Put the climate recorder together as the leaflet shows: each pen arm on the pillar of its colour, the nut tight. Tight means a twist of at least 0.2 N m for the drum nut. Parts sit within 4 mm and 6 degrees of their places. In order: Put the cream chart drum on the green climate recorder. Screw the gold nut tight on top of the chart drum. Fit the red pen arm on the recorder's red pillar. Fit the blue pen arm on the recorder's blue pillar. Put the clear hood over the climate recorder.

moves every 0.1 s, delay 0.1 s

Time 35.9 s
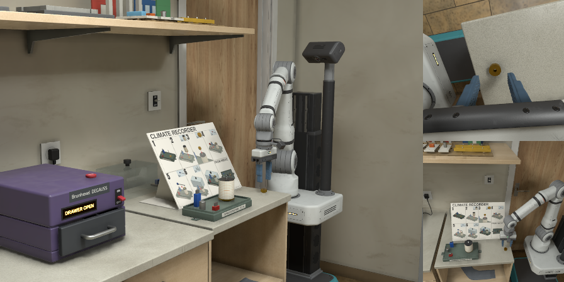C509 R552625802501600500435500424047e579519878

R499523498
R500519499
R500513500
R500507501
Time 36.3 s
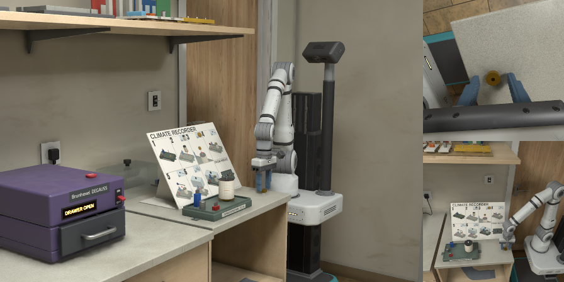C509 R552634801500600500434500425047e577520872

hold
hold
R500499500500500500460
R500499500500500500460
R500500500500500500460
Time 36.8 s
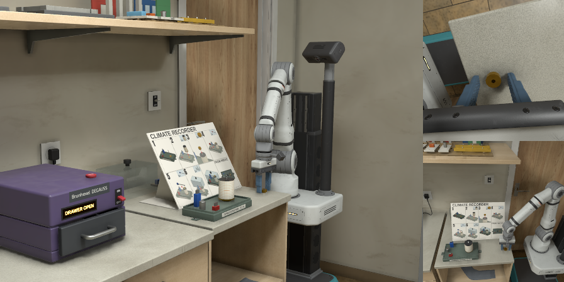C509 R552635802500600500434500425047e576520871

R500500500500500500460
R500500500501500500467
hold
hold
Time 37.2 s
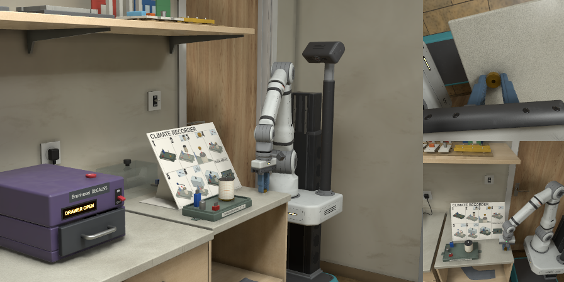C509 R552635802500600501434500425023e576520871

hold
R500489500
R499477498499498500500
R494468491499493500500
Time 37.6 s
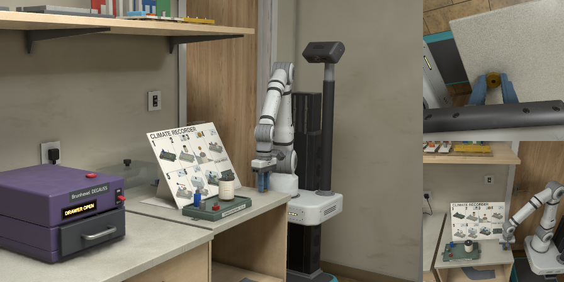C509 R552633801500600501434500425023e577520872

R487464481500487500500
R481466471501480500500
R476472464500474500500
R473476460500471500500
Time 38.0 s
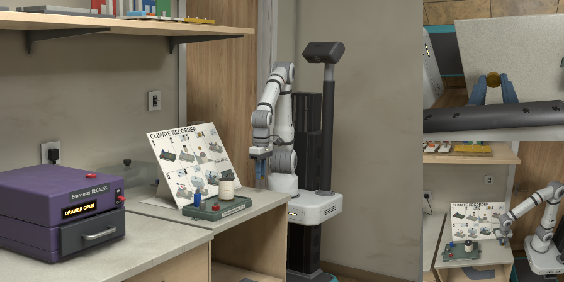C509 R545617792500600500454500411023e575520869

R473478460500470500500
R473479460499470500500
R472480459499469500500
R472480459500469500500
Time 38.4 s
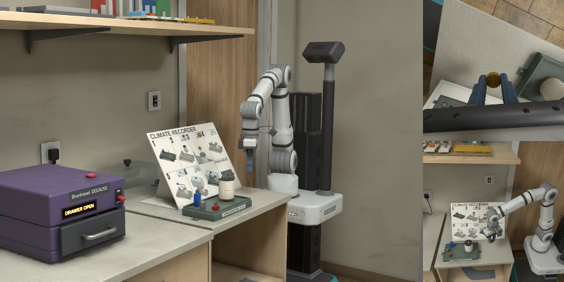C509 R533607774499600500498500400023e568524854

R473480459500469500500
R473480459499469500500
R473481460499470500500
R476484464499473500500
